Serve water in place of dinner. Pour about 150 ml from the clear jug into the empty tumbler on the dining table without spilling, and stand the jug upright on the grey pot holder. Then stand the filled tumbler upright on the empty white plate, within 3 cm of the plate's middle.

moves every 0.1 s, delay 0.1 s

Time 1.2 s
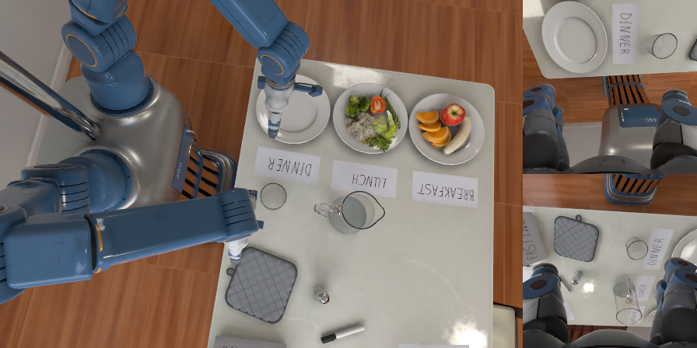C578 R490688262500600500514500599115t500428616i515570617m485570617e426592247 L509687333500600500486500401115t500572616i515429617m485429617e452594368

hold
R500501500 L500501500
R500506500e500506500 L500506500e500506500
R499512500e499512500 L500512500e499512500
R499517500e499518500 L499517500e499518500
R500520500e500520500 L499520500e500520500
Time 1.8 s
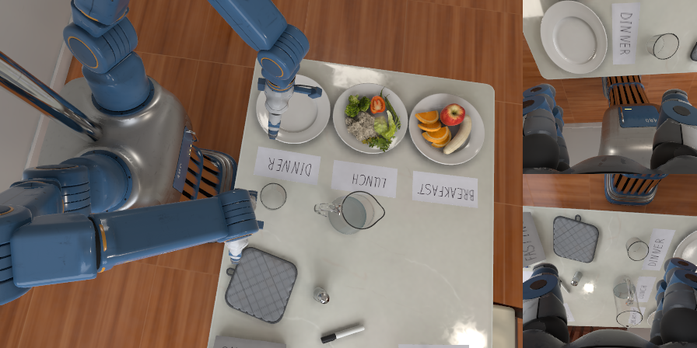C578 R490691262500600500514500599115t500428616i515570617m485570617e426594247 L510690333500600500486500401115t500572616i515429617m485429617e453596368

R500525500e503522500 L500525500e502522500
R500525500e502521500 L500525500e502522499
R500522500e501521500 L500522500e500521500
R499519500e500520500 L499519500e499520500
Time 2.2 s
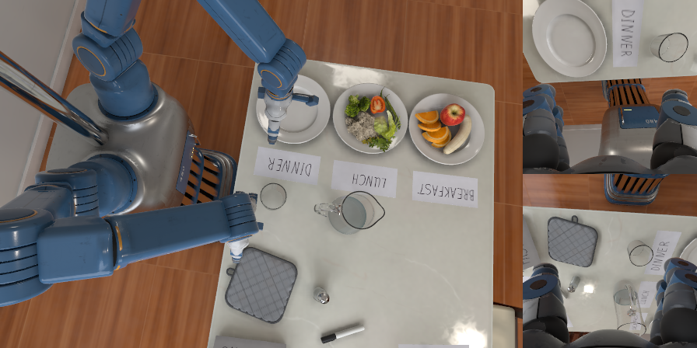C578 R490701262500600500514500599115t500428616i515570617m485570617e427604247 L510701333500600500486500401115t500572616i515429617m485429617e453606367

R499519500e500520500 L499519501e500520500
R500519500e500520500 L500519500e500520500
R500520500e500520500 L500520500e500520500
R500520500e500520500 L500520500e500520500
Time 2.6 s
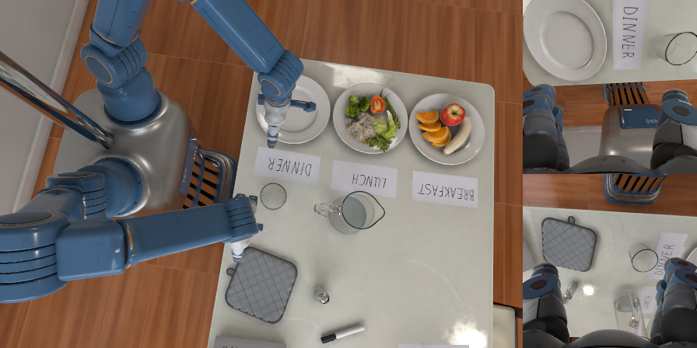C578 R490710262500600500514500599115t500428616i515570617m485570617e427613247 L510710333500600500486500401115t500572616i515429617m485429617e453615367

R499520500e500520500 L499520500e500520500
R500518500e499520500 L499519500e499520500
R500519500e500521500 L500520500e500520500
R500521500e500521500 L500520500e500521500
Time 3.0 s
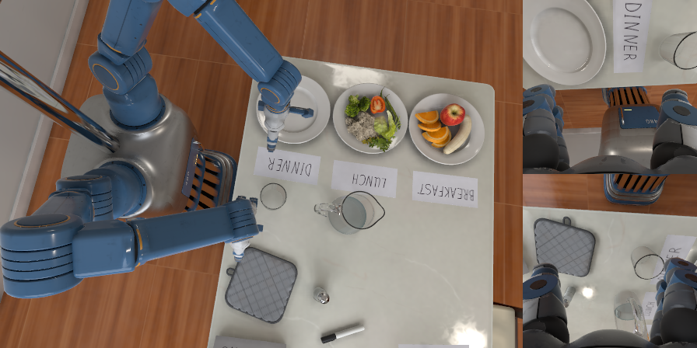C578 R490719262500600500514500599115t500428616i515570617m485570617e427622247 L509719333500600500486500401115t500572616i515429617m485429617e453623367

R499521500e500521500 L500520500e500521501
R499520501e500521500 L500520500e500521500
R500520500e500521500 L499520500e500520500
R500518500e499520500 L499518500e499520501
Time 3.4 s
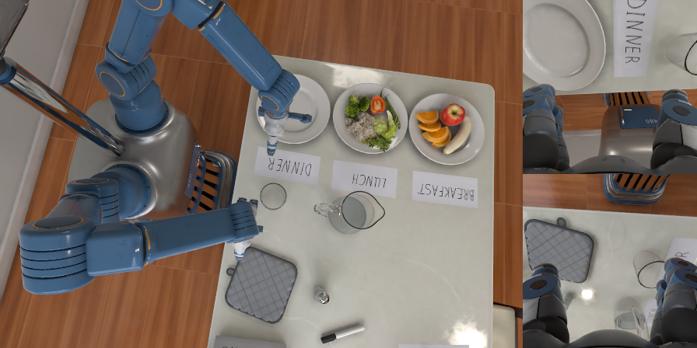C578 R490728262500600500514500599115t500428616i515570617m485570617e427631247 L510728333500600500486500401115t500572616i515429617m485429617e453633367

R500512500e496518500 L500512500e497518502
R500506500e497511500 L500506501e498510501
hold
hold
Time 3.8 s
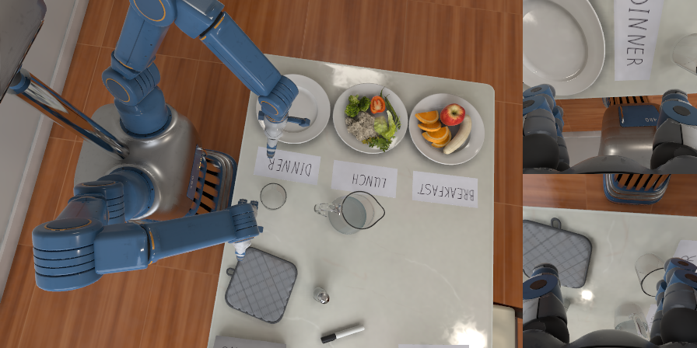C578 R490734262500600500514500599115t500428616i515570617m485570617e426638247 L509734334500600500486500401115t500572616i515429617m485429617e452640368

R499501500
hold
hold
L505498497497504500500
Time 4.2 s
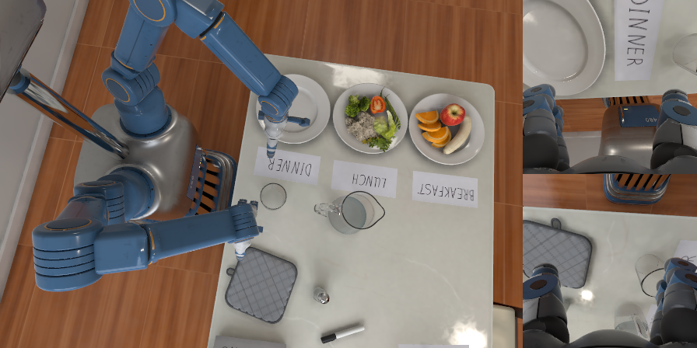C578 R490734262500600500514500599115t500428616i515570617m485570617e426638247 L509734334500600500486500401115t500572616i515429617m485429617e452640368

L512496494493509500500
L520494491488515499500
L528493487483521498500
L535491483478526496500
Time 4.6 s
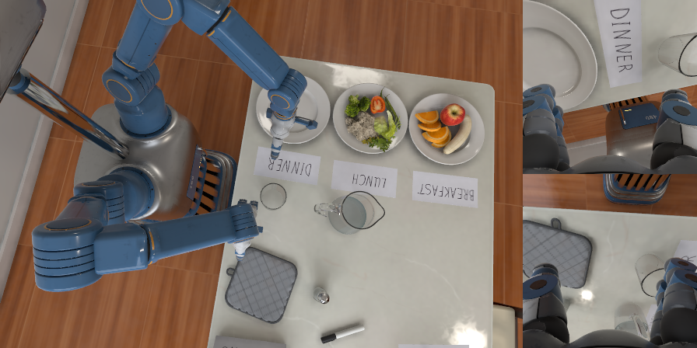C578 R490734262500600500514500599115t500428616i515570617m485570617e426638247 L516732330500599487469487406115t500572616i515429617m485429617e455641370

L540489481475529493500
L542488481474530489500
L542488481474529486500
L543488480473527483500
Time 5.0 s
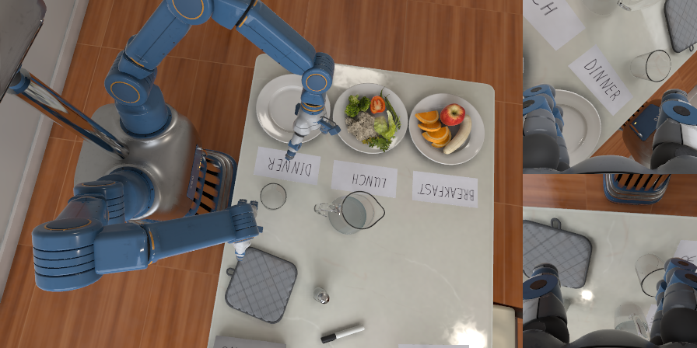C578 R490734262500600500514500599115t500428616i515570617m485570617e426638247 L534727323499588452430465438115t500572616i515429617m485429617e466651376

L543488480473525482500
L542488480473523479500
L540489480474521478500
L536490483476516479500
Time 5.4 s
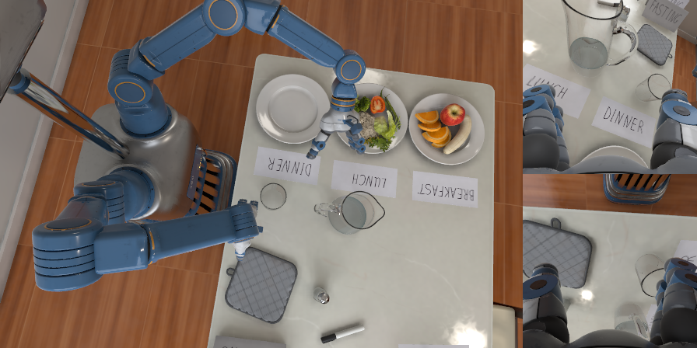C578 R490734262500600500514500599115t500428616i515570617m485570617e426638247 L553722314498564423405475482115t500572616i515429617m485429617e480669382

L530492485480512481500
L521495489486508486500
L513497492491505491500
L506498496495502496500
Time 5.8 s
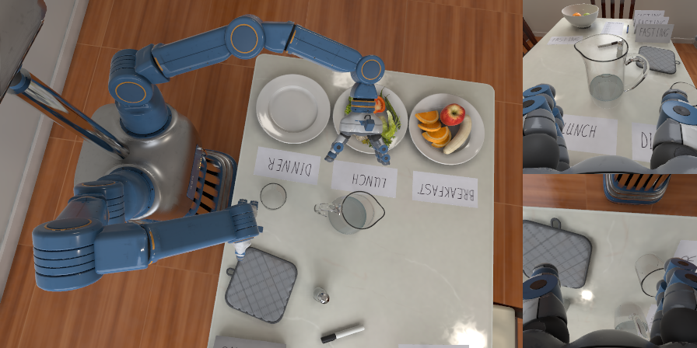C578 R490734262500600500514500599115t500428616i515570617m485570617e426638247 L565719309497543410400497502115t500572616i515429617m485429617e490689377

L501499499498500499500
hold
hold
R498496497 L500507498497500500500
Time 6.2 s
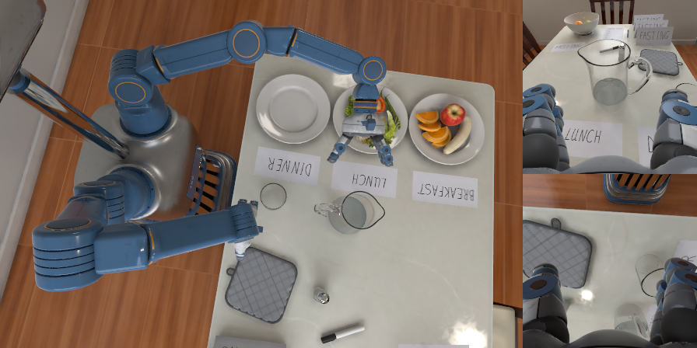C578 R490734262500600500514500599115t500428616i515570617m485570617e426638247 L565718309497541409400500503115t500572616i515429617m485429617e492692376

R496490494 L500516496493500500500
R492483490 L499527494489500501500
R490478486 L499535491485500501500
R487473481 L499540486483500501500
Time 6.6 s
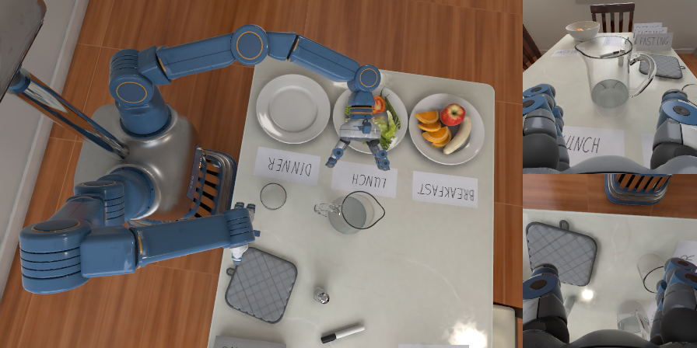C578 R487728259500600500514500599115t500428616i515570617m485570617e422637247 L565727307497529404400500503115t500572616i515429617m485429617e493698377

R486468478 L499539481483500501500
R484465477 L498529472487500500500
R484465476 L498517466492500500500
R484466477 L497507463495500500500
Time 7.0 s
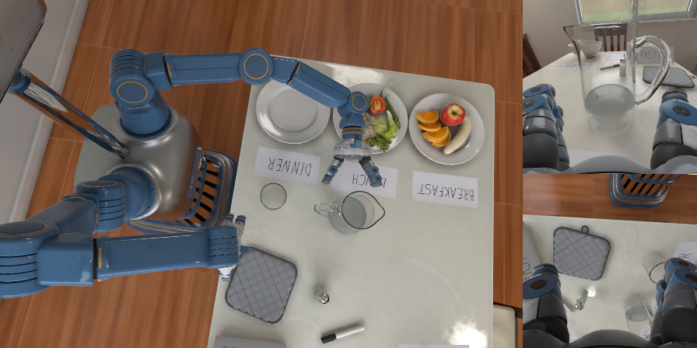C578 R481714249500600500514500599115t500428616i515570617m485570617e409635245 L565742297496507400400500504115t500572616i515429617m485429617e495717373

R485467478 L498504465497500500500
R487470480 L499501471
R489475483 L498500476
R491482488 L499499481
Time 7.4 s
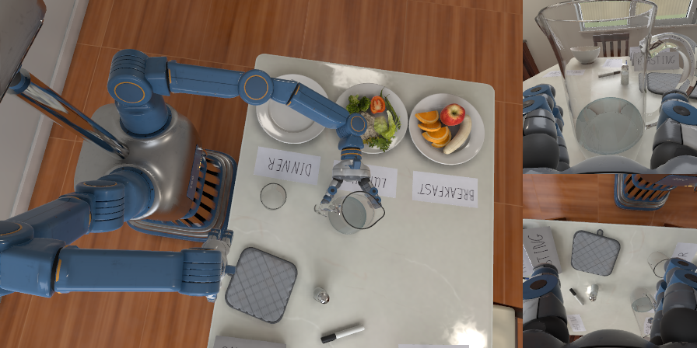C578 R475700239500600500514500599115t500428616i515570617m485570617e400634245 L565743282496503400400500504115t500572616i515429617m485429617e495723360

R494489493 L499499486
L499500492
R499499499
hold
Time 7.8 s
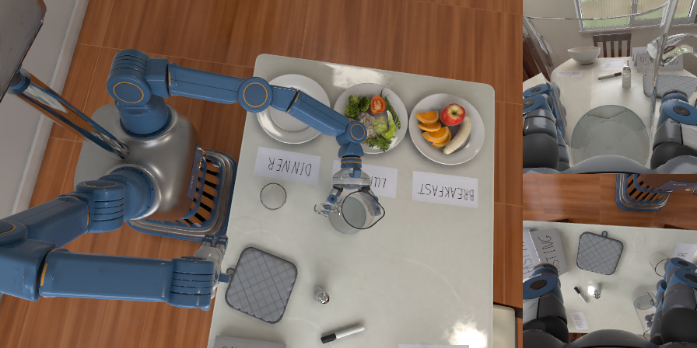C578 R473696237500600500514500599115t500428616i515570617m485570617e397634245 L565743277497504400400500503115t500572616i515429617m485428617e495724355

Lt500498500i500503500
Lt500495500i500505500
Li500505500
Lt500496500i500504500
R500499500 Lt500495500i500504500
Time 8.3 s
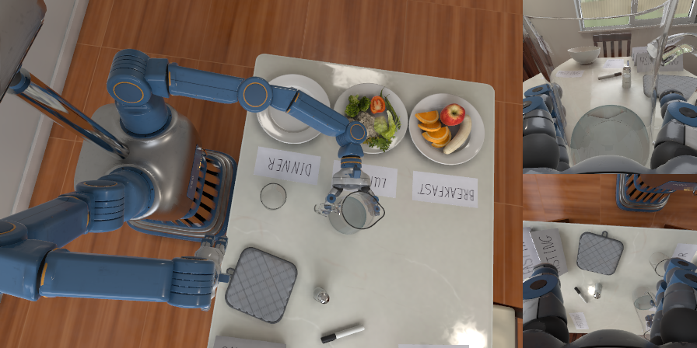C578 R473696237500600500514500599115t500428616i515570617m485570617e397634245 L565743277497504400400500503114t500568616i515434618m485428617e495724355

Lt500495500i500502500
Lt500496500i500499500
Lt500496500
Lt500496500
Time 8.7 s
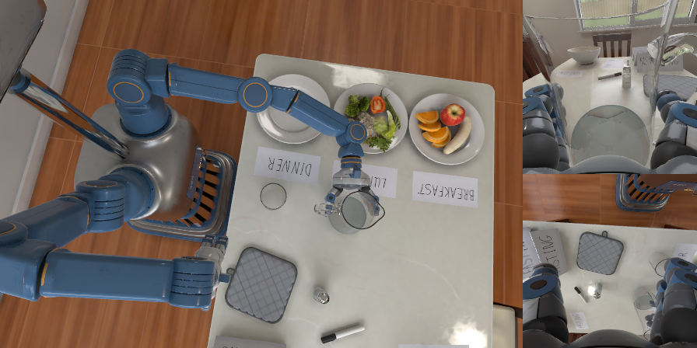C578 R473696237500600500514500599115t500428616i515570617m485570617e397634245 L565743277497504400400500503108t500562616i515435617m485428617e495724355

Lt500496500
Lt500496500
Li500504501m500506502
Lt500486501i500513503m500515505
Lt500475499i500522503m500524506
Lt500472499i500523503m500524506
Lt500471497i500524501m500524504
hold
Lm500522504
hold
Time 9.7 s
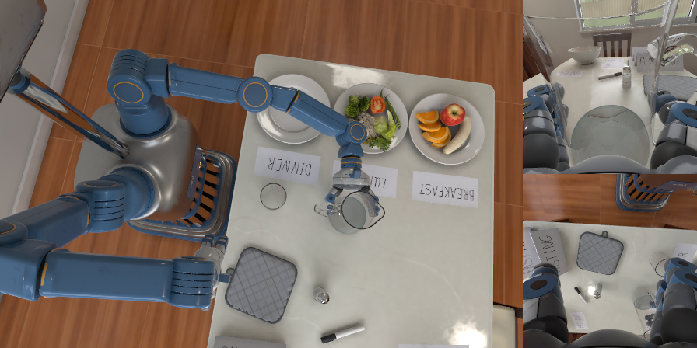C578 R473696236500600500514500599115t500428616i515570617m485570617e397634245 L565743277497504400400500503099t500557616i515438618m485434618e495723355

L499498500
L500492500
L500484500
L500471500499500501500
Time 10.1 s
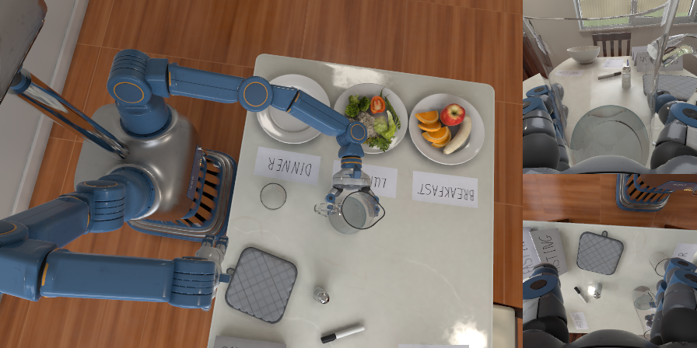C578 R474696236500600500514500599115t500428616i515570617m485570617e397634245 L565743277496504400400500504099t500557616i514437618m484434618e495723355

L500460502
L498455501499500501500i504524502m504521504
L499456501
L498458501500500501500
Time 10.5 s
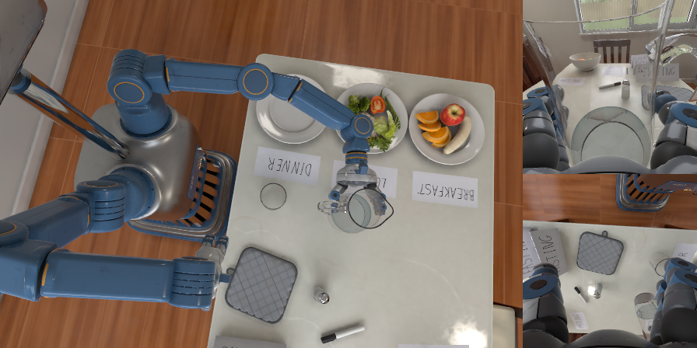C578 R474696236500600500514500599115t500428616i515570617m485570617e397634245 L565728277496504400400498504099t500557616i513437618m483434618e496714360

L497459501500500501500
L491459503500500502500
L483461505499501502500
L469474510500503504500e493476539
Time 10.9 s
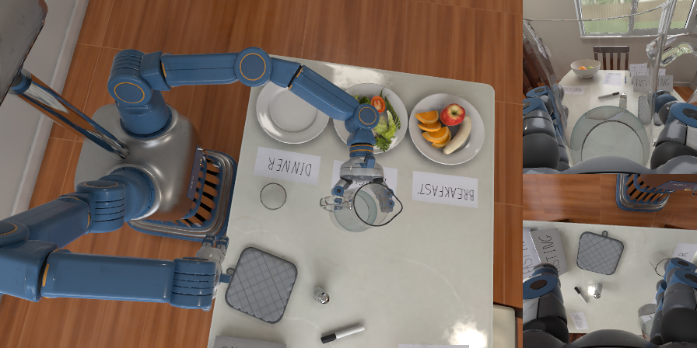C578 R474696236500600500514500599115t500428616i515570617m485570617e397634245 L562712278496504400400496504099t500557616i514437618m484434618e495703364

L456488514501504506500e490479548
L450496516501505509500e486479546
L449498516501505510500e485481540
L449499515501505510500e484482535
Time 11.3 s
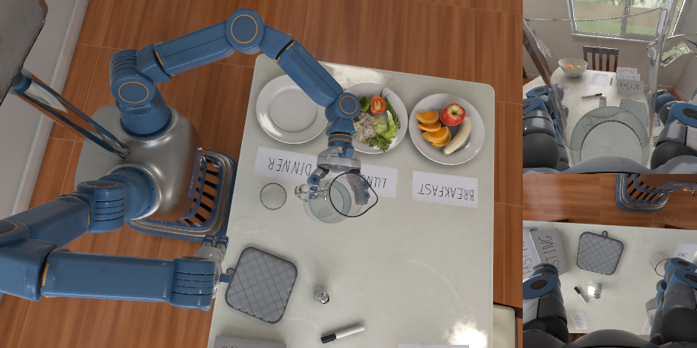C578 R474696236500600500514500599115t500428616i515570617m485570617e397635245 L544708283490505401401486509099t500556616i514437618m484434618e490692382

L449499516502505511500
L449499516502505512500
L449499515502505512500
L450499515503505511500
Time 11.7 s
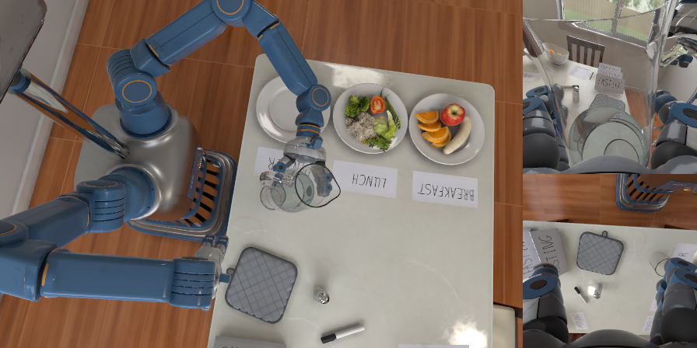C578 R474696236500600500514500599115t500428616i515570617m485570617e397634245 L522708289483505402406470514098t500556616i514437618m484433617e482684397

L450500516503505511500
L450502516503505512500
L451505515503505514500
L456513513504505516500
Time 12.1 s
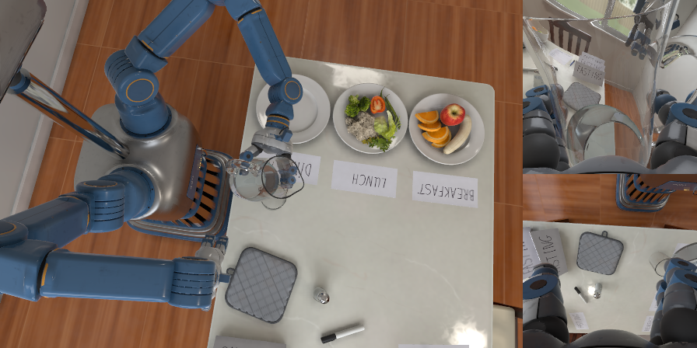C578 R474696236500600500514500599115t500428616i515570617m485570617e397634245 L500710296477507403413454518098t500556616i515437617m485433617e473677406

L462523512505505517500
L471531510506504517500
L477535508506503518500
L480534506506502517500
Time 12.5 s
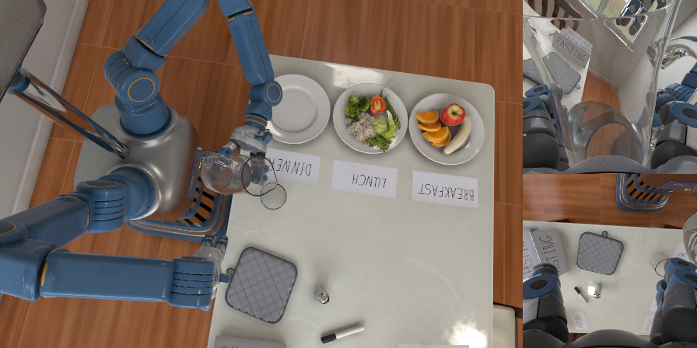C578 R473696236500600500514500599115t500428616i515570617m485570617e397634245 L485722300470508405427434518098t500556616i516437617m486433617e470677410

L482531505505502516500
L486522504504501512500
L491513503503501508500
L495505502502501505500t500474498i499525503m498524506
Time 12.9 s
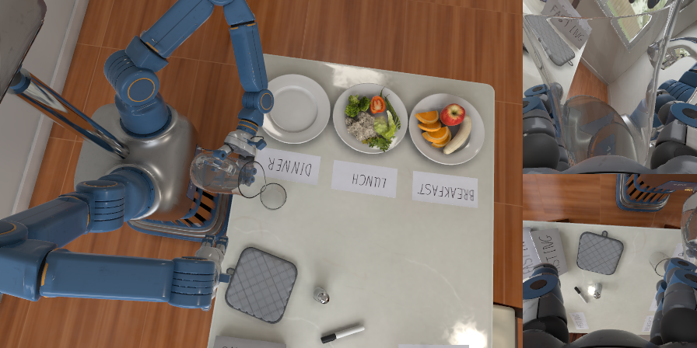C578 R474696237500600500514500599115t500428616i515570617m485570617e397634245 L479734302467507406441421515098t500555616i516436617m486432617e473685411

hold
hold
hold
Li500525502m500526505
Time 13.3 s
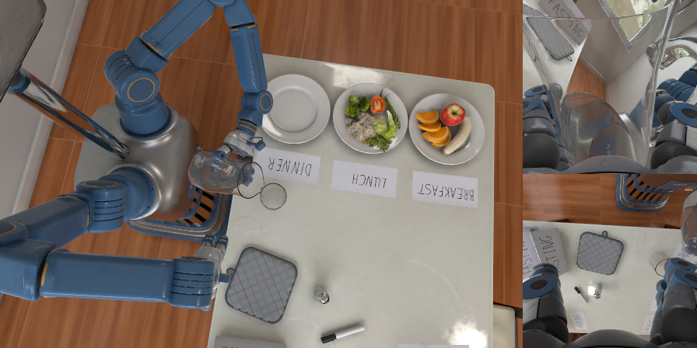C578 R473696236500600500514500599115t500428616i515570617m485570617e397634245 L478736302466508406443419514099t500555616i515436617m485431617e474685411

hold
hold
L499496500
hold
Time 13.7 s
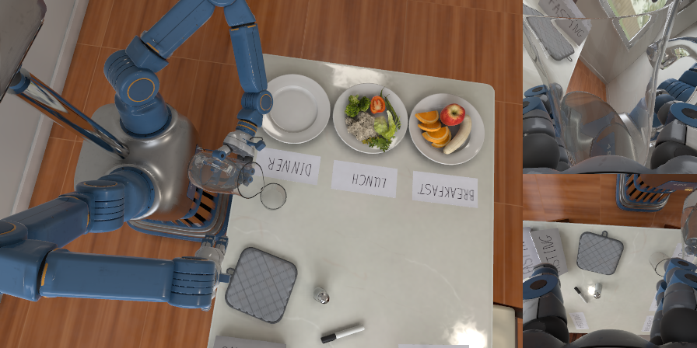C578 R473696236500600500514500599115t500428616i515570617m485570617e397634245 L478736302466508406443419514098t500555616i516436617m486432617e474685411

hold
hold
L500498500501500503500
L500499500502500504500
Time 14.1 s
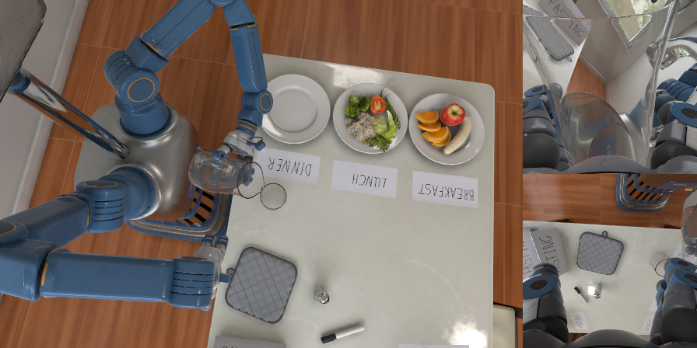C578 R474696236500600500514500599115t500428616i515570617m485570617e397634245 L478735302466508406443419514098t500555616i516436617m486432617e473685411

L501500499502500506500
L502500499503501508500
L503501498504501510500
L504502498504501510500
